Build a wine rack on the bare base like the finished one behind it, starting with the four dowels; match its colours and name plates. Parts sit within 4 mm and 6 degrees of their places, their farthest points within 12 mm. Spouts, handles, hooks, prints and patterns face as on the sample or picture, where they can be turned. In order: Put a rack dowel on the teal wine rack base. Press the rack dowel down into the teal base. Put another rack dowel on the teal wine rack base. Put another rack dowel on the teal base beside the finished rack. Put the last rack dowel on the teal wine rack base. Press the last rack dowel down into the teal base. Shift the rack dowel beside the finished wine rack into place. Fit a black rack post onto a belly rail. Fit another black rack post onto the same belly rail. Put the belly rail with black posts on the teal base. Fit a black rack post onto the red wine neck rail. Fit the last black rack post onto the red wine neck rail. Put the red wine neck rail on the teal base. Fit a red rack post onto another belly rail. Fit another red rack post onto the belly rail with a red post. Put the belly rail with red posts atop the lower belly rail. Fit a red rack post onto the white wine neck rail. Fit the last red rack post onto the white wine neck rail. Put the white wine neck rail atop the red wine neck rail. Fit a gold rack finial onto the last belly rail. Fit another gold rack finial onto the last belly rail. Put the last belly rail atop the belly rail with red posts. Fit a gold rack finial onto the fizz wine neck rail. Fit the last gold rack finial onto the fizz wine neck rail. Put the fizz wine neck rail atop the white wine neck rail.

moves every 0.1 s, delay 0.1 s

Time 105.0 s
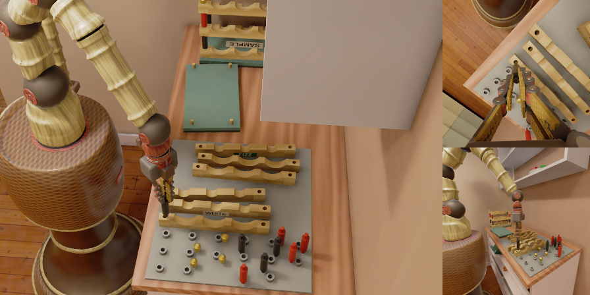C551 R458836481500600500574500567009e400690523

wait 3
R499499500
hold
hold
R499498500
R498499500
R496502503500500499500
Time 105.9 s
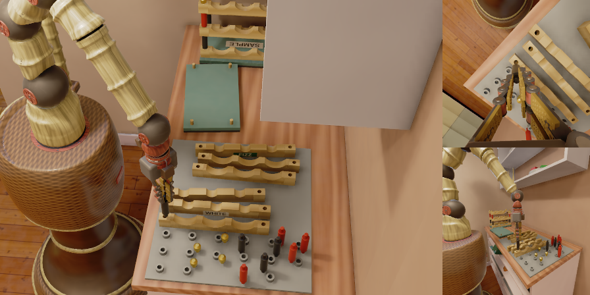C551 R457836481500600500574500567009e400690523

R494506505
R495506504500500499500
R498504502
R499502500
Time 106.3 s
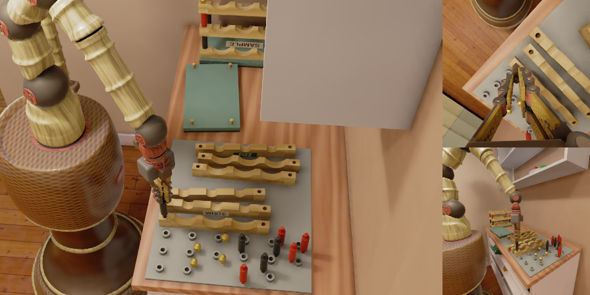C551 R456839482501600500574499567009e400690523

R499503500
R498506501
R497508501
R498510501501500500500
